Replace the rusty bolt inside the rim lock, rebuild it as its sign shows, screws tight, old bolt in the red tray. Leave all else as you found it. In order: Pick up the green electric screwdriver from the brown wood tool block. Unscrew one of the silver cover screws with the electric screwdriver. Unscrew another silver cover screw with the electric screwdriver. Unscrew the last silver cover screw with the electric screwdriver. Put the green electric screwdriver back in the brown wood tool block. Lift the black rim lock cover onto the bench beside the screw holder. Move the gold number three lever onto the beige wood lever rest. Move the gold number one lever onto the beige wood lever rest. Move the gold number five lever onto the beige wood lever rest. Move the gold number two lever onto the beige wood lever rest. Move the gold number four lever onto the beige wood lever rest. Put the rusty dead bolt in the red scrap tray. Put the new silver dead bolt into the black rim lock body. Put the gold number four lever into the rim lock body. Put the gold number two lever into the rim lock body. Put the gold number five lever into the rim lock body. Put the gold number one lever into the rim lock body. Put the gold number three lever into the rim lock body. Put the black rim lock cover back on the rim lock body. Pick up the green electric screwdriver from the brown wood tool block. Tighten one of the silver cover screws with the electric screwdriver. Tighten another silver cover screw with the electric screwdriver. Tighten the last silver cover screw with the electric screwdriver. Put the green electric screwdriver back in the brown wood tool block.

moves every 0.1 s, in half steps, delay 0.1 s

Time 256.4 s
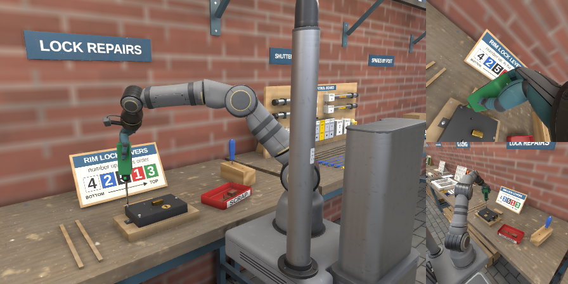C512 R427559486496600497458501591034t526514604i519562605m504558604e520516457

hold
Rt495533489
hold
hold
hold
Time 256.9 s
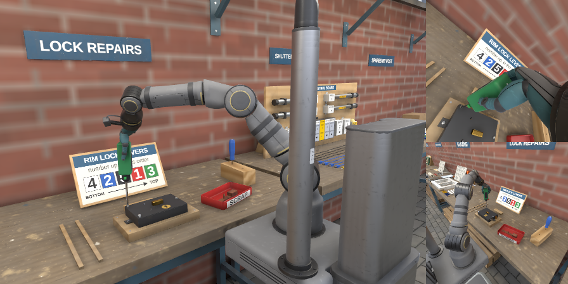C512 R427559487496600497459501591034t526514604i519562605m504558605e520516457

hold
hold
R500512500
Rt494533489m500487495
R500512500499502497500
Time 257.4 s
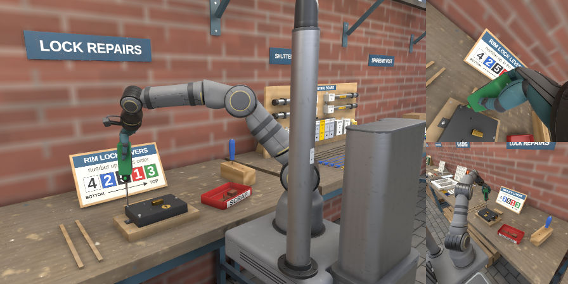C512 R427559486496600497459501591034t525514604i519562605m504559605e520516457

hold
hold
hold
hold
R502512501
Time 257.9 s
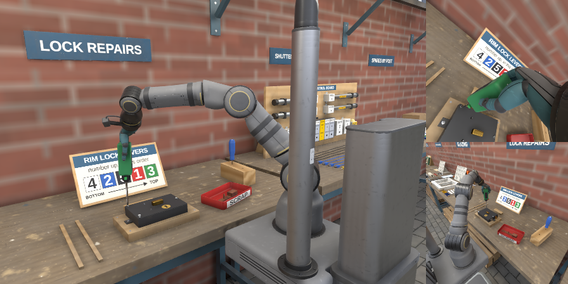C512 R427560486497600497460501592034t524514604i519562605m504559605e519516457

hold
hold
R499512502498502499500
hold
hold
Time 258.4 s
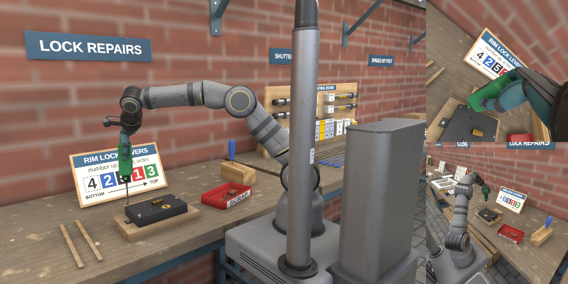C512 R427560486497600497460501592034t524514604i519562605m504559605e520516457

R500512500
hold
hold
R502512501
R502512501501502498500
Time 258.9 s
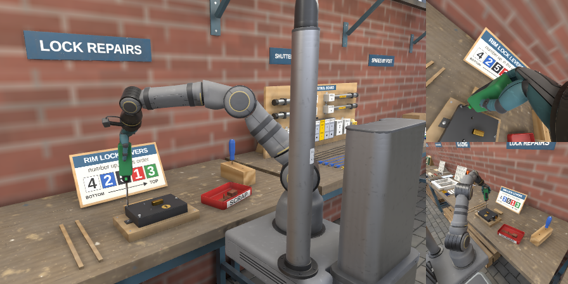C512 R427560486496600497461501592035t521513604i519562605m504560605e519516457

hold
hold
Rt506535488m500484494
Rt511536488i498484496m499483494
R500512504t516537488i498486496
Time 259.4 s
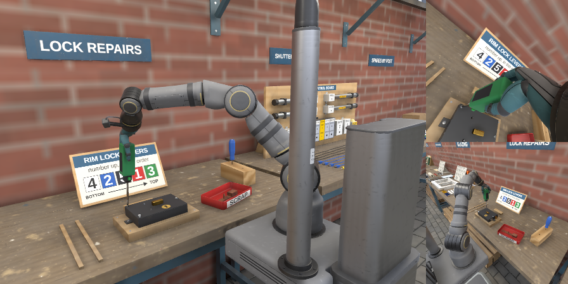C512 R427560486496600498460501592036t508512604i520558605m506562605e520516457

Rt519538487m498482494
Rt521538487
R500498504500500500500
hold
hold
R501500503
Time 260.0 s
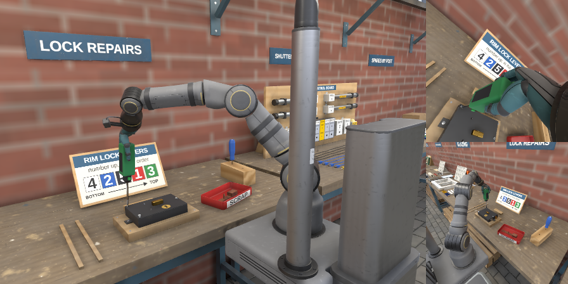C512 R427560486496600498458500591036t509511604i520558605m506562605e520516457

hold
R501500503498504499500i497485496
R501498503498492499500
R503494504500478500500
R503494504500466500500
R503494504500462500500
